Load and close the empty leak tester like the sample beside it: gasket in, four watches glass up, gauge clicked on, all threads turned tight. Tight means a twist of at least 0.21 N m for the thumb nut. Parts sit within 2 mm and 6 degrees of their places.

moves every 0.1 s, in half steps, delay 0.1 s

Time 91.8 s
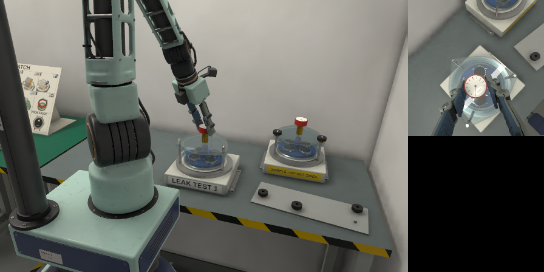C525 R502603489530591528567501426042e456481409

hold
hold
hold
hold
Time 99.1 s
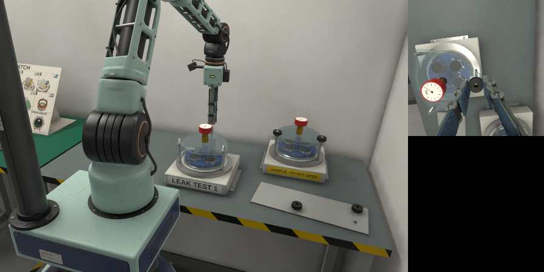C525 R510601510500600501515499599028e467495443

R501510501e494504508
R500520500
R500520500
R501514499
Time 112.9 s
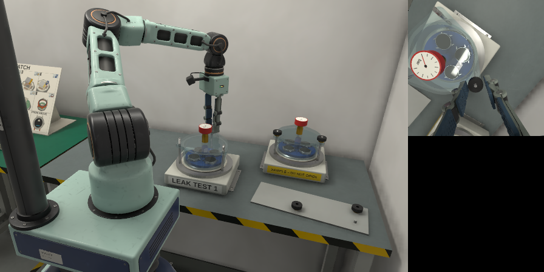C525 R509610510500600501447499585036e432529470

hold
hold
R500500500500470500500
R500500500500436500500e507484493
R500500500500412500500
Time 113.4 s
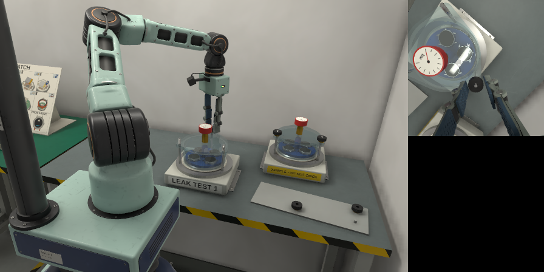C525 R510610510500600501423499564036e433527469

R500500500500398500500
R500498500500394500500e516468485
R500498500500392500500
R500500500500390500500
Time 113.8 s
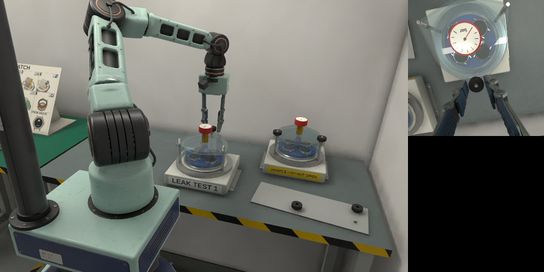C525 R509610510499600501401499490036e436520466

R500500500500390500500e519468482
R500500500500392500500
R500500500500392500500
R500498500500394500500e523470481
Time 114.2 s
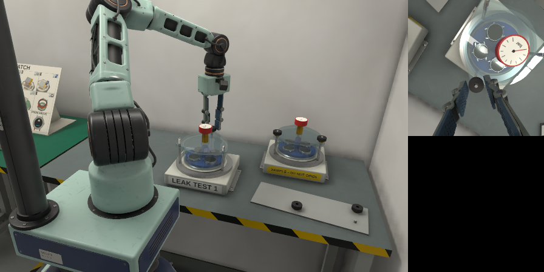C525 R510610510499600501439500420036e441513462

R500498500500394500500
R499500501500392500500
R500500500500392500500e526476481
R499500499500392500500
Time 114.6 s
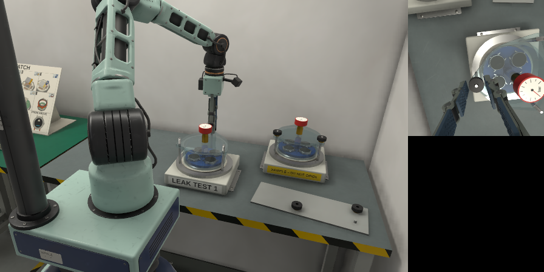C525 R509610510500600501505501400036e447508458

R500500500500392500500
R500498500500394500500e528480483
R500500500500392500500
R500500500500392500500
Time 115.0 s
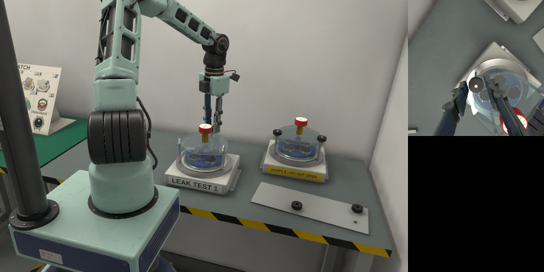C525 R509610510500600501582500443036e453503454

R501500499500392500500e526486484
R500498500500392500500
R499500499500392500500
R500500500500394500500
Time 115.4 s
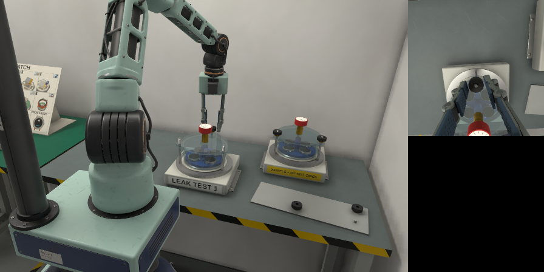C525 R510610510500600501598499521036e459500450

R500500500500394500500e525492488
R500500500500390500500
R500500500500392500500
R501500499500392500500
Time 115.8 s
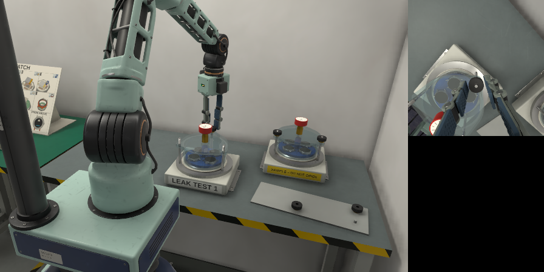C525 R510610510500600501560499580036e465498447

R500500500500392500500e523496490
R500500500500392500500
R500500500500392500500
R501498499500392500500
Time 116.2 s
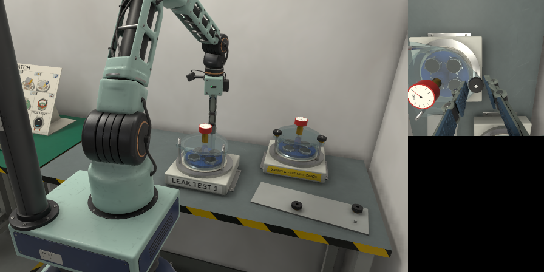C525 R510610510500600501474499596036e470497445

R500500500500396500500e519496491
R500500500500422500500
R499500501500452500500
R500500500500480500500
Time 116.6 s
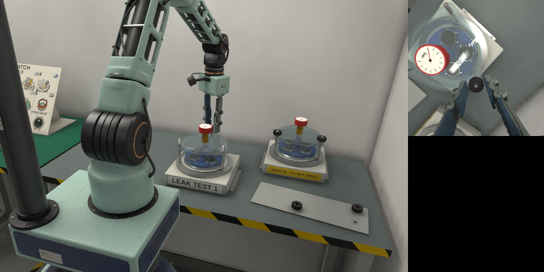C525 R510609510501600501432500573036e474496443

hold
R500500500500500500500
R500500500500500500482
hold
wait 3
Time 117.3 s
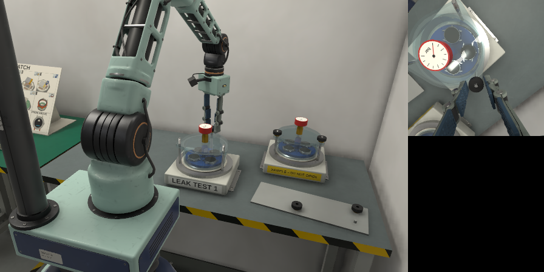C525 R510609510501600501430500571035e474496443

hold
hold
hold
hold
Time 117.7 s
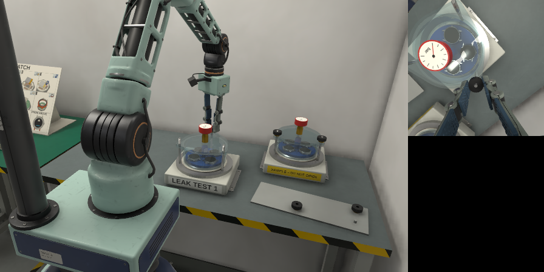C525 R510609510501600501430500571028e474496443

hold
R500500500500532500500
R500500500500564500500
R500500500500586500500
R500500500500600500500
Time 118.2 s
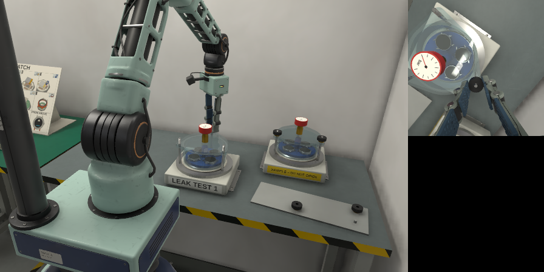C525 R510609510501600501472499596028e472496444

R500500500500606500500e473504512
R500500500500608500500
R500500500500606500500
R500500500500606500500
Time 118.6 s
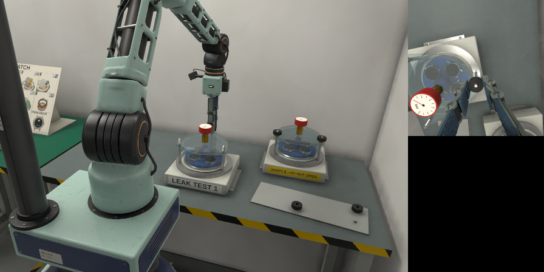C525 R510609510500600501541499591028e467497446

R500500500500606500500e472508514
R500500500500608500500
R500500500500608500500
R500500500500606500500
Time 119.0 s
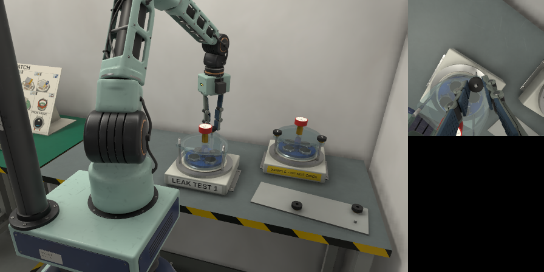C525 R510610510500600501594500534028e461499449

R500500500500606500500e470514517
R500500500500606500500
R500500500499606501500
R500500500499606501500
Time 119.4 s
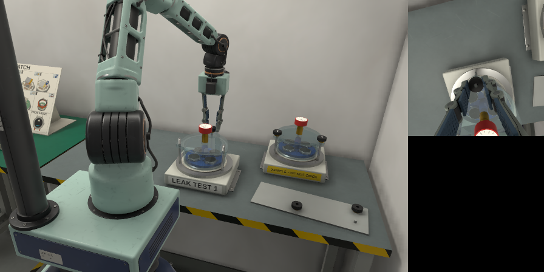C525 R510610510500600501585501448028e455502453

R500500500500606500500e469518520
R500500500500606500500
R500500500500606500500
R500500500500606500500
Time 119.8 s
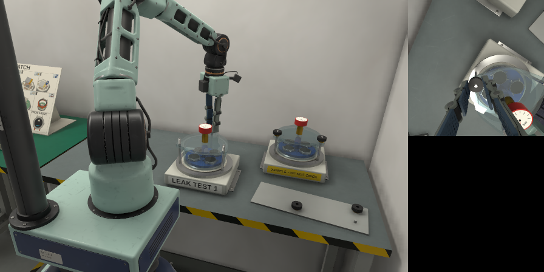C525 R509610510499600501532501405028e449506457

R500500500499606499500e467526520
R500500500499608499500
R500500500500606500500
R500500500500606500500e472530520
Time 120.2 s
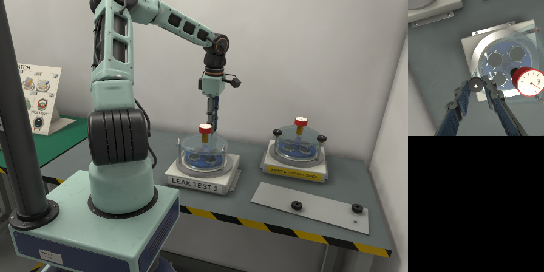C525 R509610510499600501454501411028e443511460

R500500500500606500500
R500500500499606499500
R500500500497606500500
R500500500500606500500e478536520
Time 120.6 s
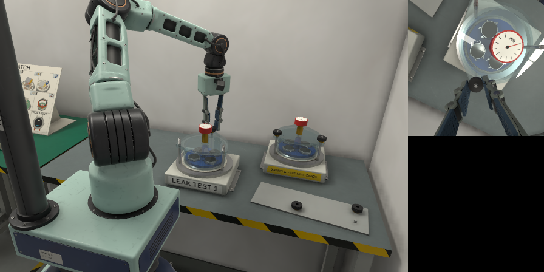C525 R509610510499600501404500471028e438518465

R500500500500606500500
R500500500500606500500
R500500500500606500500e484534518
R500500500500602500500
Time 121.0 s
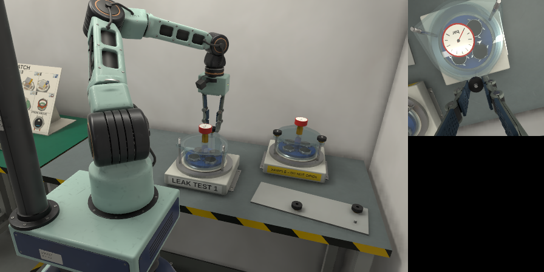C525 R509610510499600501413499549028e433525468

R500500500500576500500
R500500500500546500500
R500500500500522500500
hold
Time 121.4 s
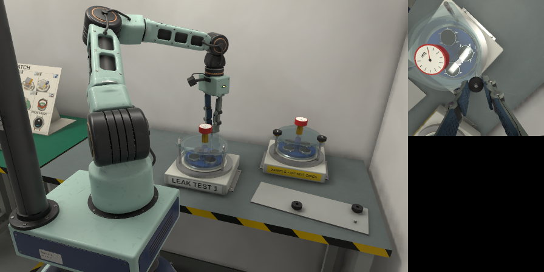C525 R509610510500600501439499579028e432528470

hold
R500500500500500500510
R500500500500500500508
hold
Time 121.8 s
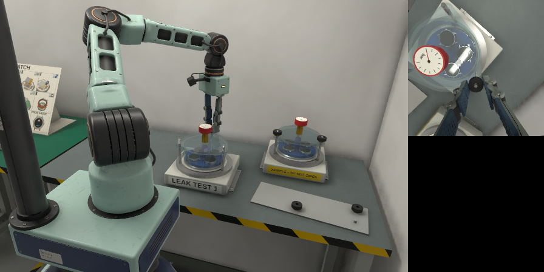C525 R509610510500600501439499579037e432528470

hold
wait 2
R500500500500470500500e501496499
R500500500500438500500
R500500500500424500500
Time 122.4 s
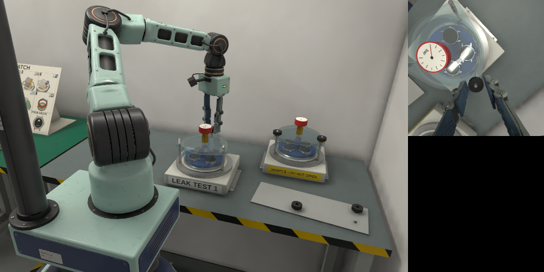C525 R509610510499600501423499563037e433527469

R500500500500422500500
R500500500500422500500e510480491
R501500499500422500500
R500500500500420500500
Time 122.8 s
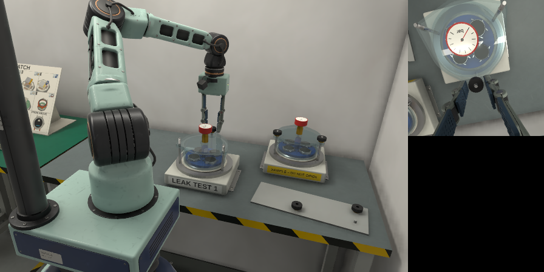C525 R509610510499600501400499502037e435522467

R500496500500424500500
R500480500500452500500
R501464499500480500500
R507456490500484500500e502482485
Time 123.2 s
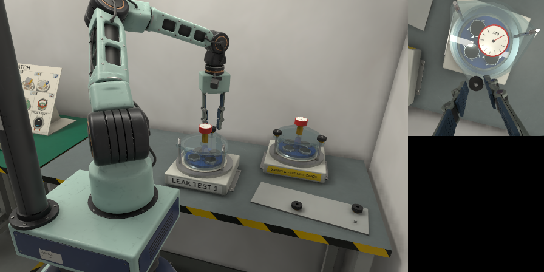C525 R510606510499600501404499472037e438516464

R518458481500474500500
R533474465500468500500
R548492448500466500500
R554500440500464500500
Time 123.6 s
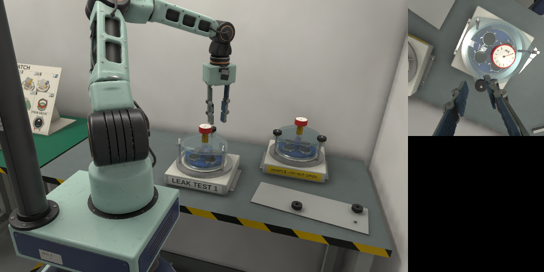C525 R516601503500600501412500452037e442511460

R552502441500464500500
R551502443500464500500
R553504443500464500503e537484490
R552510444499464499500
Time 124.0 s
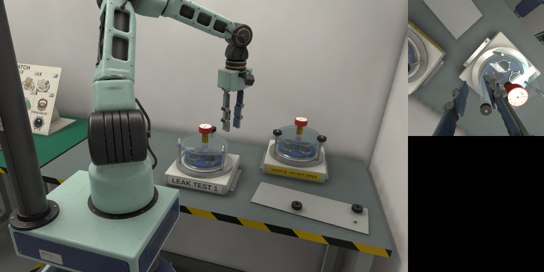C525 R528601490499600502429501430037e451505456

R549516447499464499500
R549520447500464500500
R549522447500464500500
R549528447499464499500
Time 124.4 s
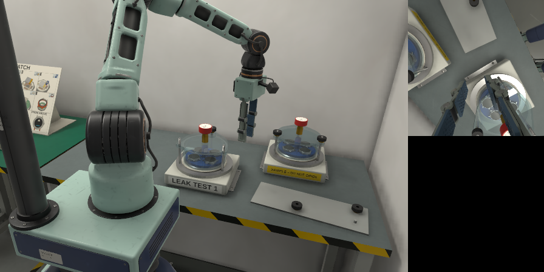C525 R540606477499600501454501411040e461503454

R546532447499464499500
R546536450500464500500
R546538450501464499503
R545540451501464499500e548510499
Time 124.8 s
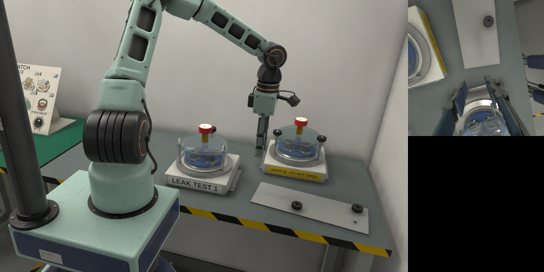C525 R549613467500600501476501403041e472503453

R545538451499464499500
R545538451499462499500
R546540450500462500500
R545540448500464500500
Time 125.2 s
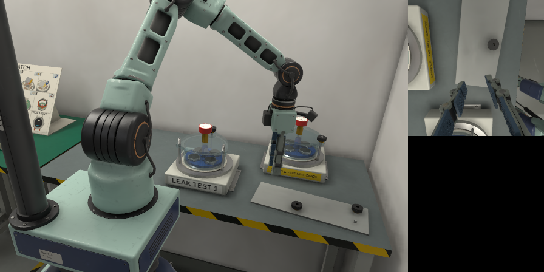C525 R558622456500600501504501400043e484506452

R546538450501464499500
R545538451500464497500
R542536454500466497500
R536530462500472500500
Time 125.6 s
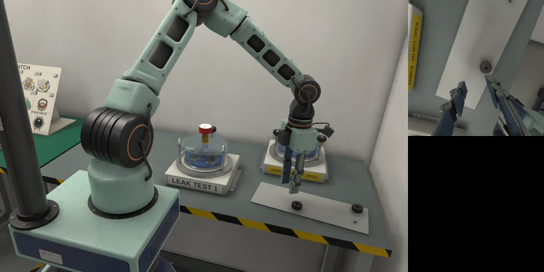C525 R568630446501600501530501405043e496510448

R527522470500480500500
R515512484499488499500
hold
R500500500
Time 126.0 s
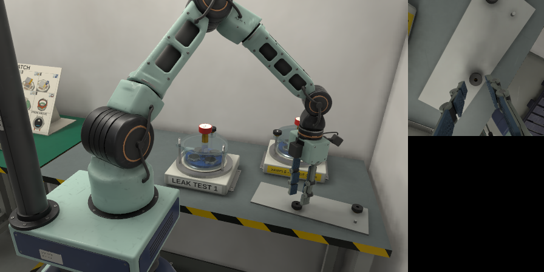C525 R572633442500600501540500408043e501511447

hold
R500502500
R500516500
R500530500
R500534500e514518509
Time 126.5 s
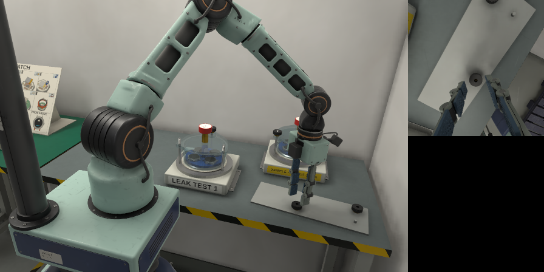C525 R572635442501600500540500408043e503513447

R499528501e511516509
R499518501e507510505
R500510500e503506500
Re501502499
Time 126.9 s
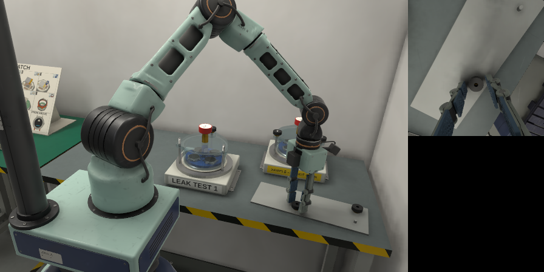C525 R572641442501600500540500408043e504516448

hold
R500498500501500499475
hold
hold
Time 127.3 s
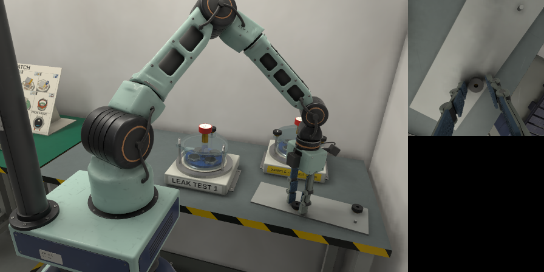C525 R572641442501600501540500408039e504515448

hold
hold
hold
hold
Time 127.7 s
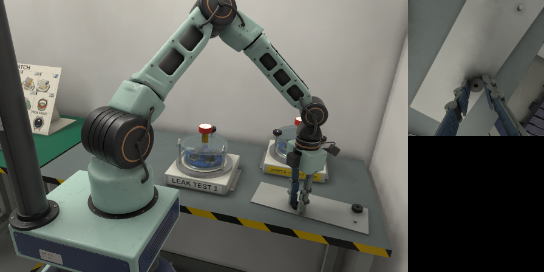C525 R572641442501600501540500408029e504515448

hold
R497484503500498500500
R491464505500494500500
R477452513500482500500
R461448522500470503500
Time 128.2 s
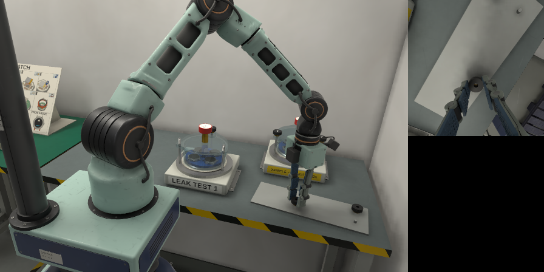C525 R569634443501600501546501411029e500510446

R452444528499464501500
R452444528499464501500e445458485
R453444529500462500500e448460482
R453444529501462501500e450460475
